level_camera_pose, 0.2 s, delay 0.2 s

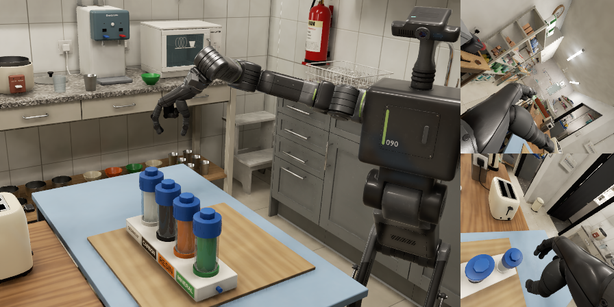R -146 458 1397, 0 100 0, -97 0 23, 53, tips 15 13 124, 24 81 125, 7 81 125, -10 40 66, -22 39 60. L 496 373 958, -96 -16 22, 21 5 98, 96, tips 15 12 123, 21 -106 124, 4 -106 125, -13 -107 122, -28 -104 102. Base. Camera 1610, 1 35 94, 100 -4 0
R464615599500600500403500523053t500500500i500500500m500500500r500500500l500500500 L624593490404484522521505598096t500500500i500500500m500500500r500500500l500500500 B500500500

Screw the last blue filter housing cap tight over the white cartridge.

done
